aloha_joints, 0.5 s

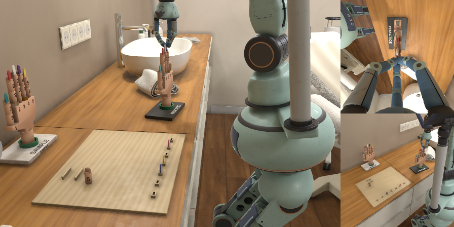R joints 28 -4 115 4 62 10, 318 -163 269, 1 0 -100, 77 -64 0, 0, tips 0 -7 148, 9 3 147, -8 3 148. Torso joints 272. Base. Camera 150 1108 482, 12 -93 -36, -99 -12 -1
[0.490, -0.075, 2.008, 0.078, 1.081, 0.168, 0.00, 0.000, -0.007, 0.148, 0.009, 0.003, 0.147, -0.008, 0.003, 0.148, 0.272, 0.000, 0.000, 0.000]

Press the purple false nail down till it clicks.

[0.495, -0.100, 1.948, 0.075, 1.168, 0.169, 0.14, 0.000, -0.018, 0.146, 0.016, 0.009, 0.146, -0.016, 0.009, 0.147, 0.272, 0.000, 0.000, 0.000]
